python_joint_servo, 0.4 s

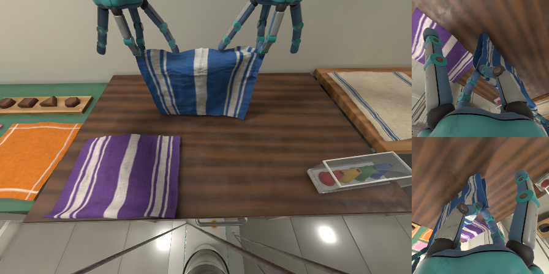R joints 81 38 -82 89 88 -78 -113, 477 -124 1072, 0 1 -100, -100 0 0, 0, tips 0 -4 122, 76 0 122, 0 9 121, -85 0 118. L joints 70 38 -68 91 -102 88 66, 475 138 1069, 0 -1 -100, 100 1 0, 0, tips 0 5 122, 85 0 118, 0 -8 123, -75 0 122. Torso joints 630. Base. Head -1 56. Camera 148 -1 1212, 56 -1 -83, -1 -100 0
right.servo_j([1.408, 0.670, -1.438, 1.557, 1.541, -1.359, -1.977])
right.gripper.move(0.000)
right.move_thumb(0.000, -0.004, 0.122)
right.move_index(0.076, 0.000, 0.122)
right.move_middle(0.000, 0.009, 0.121)
right.move_ring(-0.085, 0.000, 0.118)
left.servo_j([1.221, 0.663, -1.189, 1.587, -1.772, 1.539, 1.145])
left.gripper.move(0.000)
left.move_thumb(0.000, 0.005, 0.122)
left.move_index(0.085, 0.000, 0.118)
left.move_middle(0.000, -0.008, 0.123)
left.move_ring(-0.075, 0.000, 0.122)
torso.move(0.630)
base.move(0.000, 0.000, 0.000)
head.move(-0.011, 0.974)

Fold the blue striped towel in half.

right.servo_j([1.282, 0.679, -1.515, 1.758, 1.380, -1.271, -1.790])
right.move_thumb(0.000, 0.023, 0.098)
right.move_index(0.075, 0.000, 0.122)
right.move_middle(0.000, -0.026, 0.088)
right.move_ring(-0.085, 0.000, 0.117)
left.servo_j([1.076, 0.678, -1.271, 1.777, -1.897, 1.466, 1.300])
left.move_thumb(0.000, -0.023, 0.099)
left.move_middle(0.000, 0.030, 0.086)
